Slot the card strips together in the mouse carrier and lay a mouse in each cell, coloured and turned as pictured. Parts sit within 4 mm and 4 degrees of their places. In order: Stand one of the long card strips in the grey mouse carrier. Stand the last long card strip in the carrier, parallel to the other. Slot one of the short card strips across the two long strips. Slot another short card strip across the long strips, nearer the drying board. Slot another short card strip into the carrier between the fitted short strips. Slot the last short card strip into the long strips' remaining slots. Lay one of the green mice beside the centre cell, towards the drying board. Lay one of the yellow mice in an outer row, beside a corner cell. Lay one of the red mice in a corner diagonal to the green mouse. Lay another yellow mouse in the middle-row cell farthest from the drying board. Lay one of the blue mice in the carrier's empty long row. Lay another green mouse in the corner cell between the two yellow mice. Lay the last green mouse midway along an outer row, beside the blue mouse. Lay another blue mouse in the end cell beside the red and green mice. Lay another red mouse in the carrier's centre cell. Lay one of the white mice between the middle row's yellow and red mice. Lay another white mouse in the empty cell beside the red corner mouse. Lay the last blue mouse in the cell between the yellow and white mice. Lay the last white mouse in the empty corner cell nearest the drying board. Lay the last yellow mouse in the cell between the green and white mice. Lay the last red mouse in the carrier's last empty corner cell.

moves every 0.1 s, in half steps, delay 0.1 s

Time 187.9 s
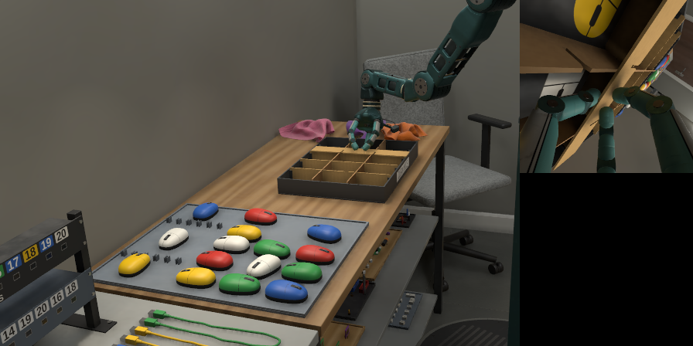C519 R571659766466557426477418448017t500484653i515508654m485508654e621607744

Ri494496499
Ri494496499m507496498
Ri493496499m508495498
Ri492496498
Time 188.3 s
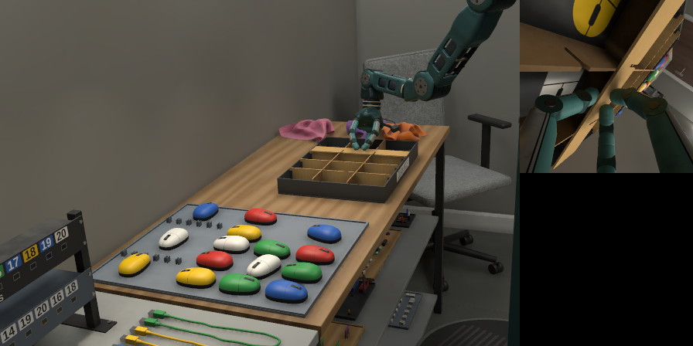C519 R571658766466557425477418448013t500482653i511507654m489506655e621606744

Rt500506498i492495496m508495496
Rt500514494i482490488m518489488
Rt500521488i473485479m527485479
Rt500523487i472484477m529483477
Ri475486480m526485479
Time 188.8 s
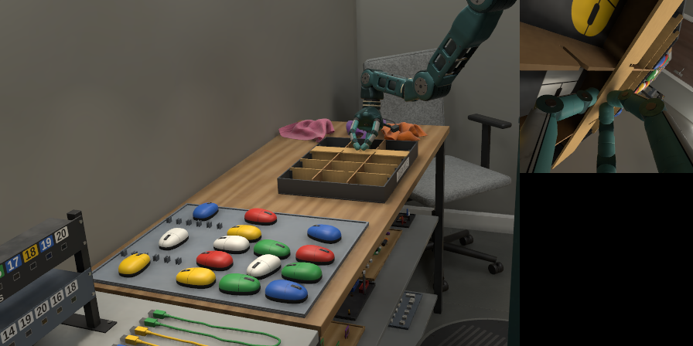C519 R571658766466557425477418448006t500483653i507504652m493504652e621606744

R500510500i477487482m524486481
Ri478487483
R500508500
R500506500
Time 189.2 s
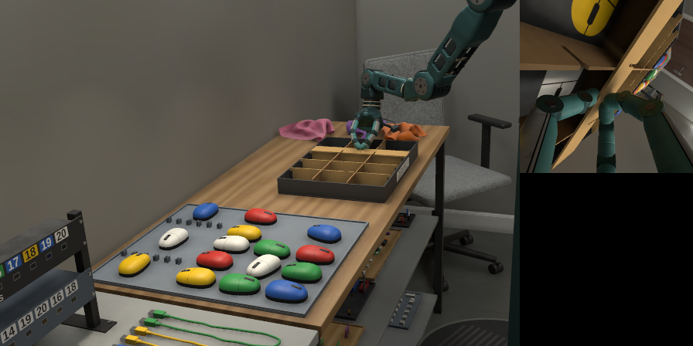C519 R571658766465556425477417449003t500483653i505503650m494503651e621606745

R500504500
R499500498
R499496498
R500492500
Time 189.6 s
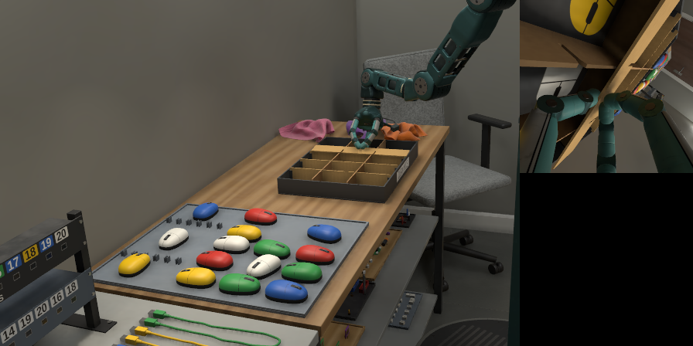C519 R571657766465556425477417449002t500485652i505503650m494503651e621606744

R500490500
R500482500
R500472500
R500460500
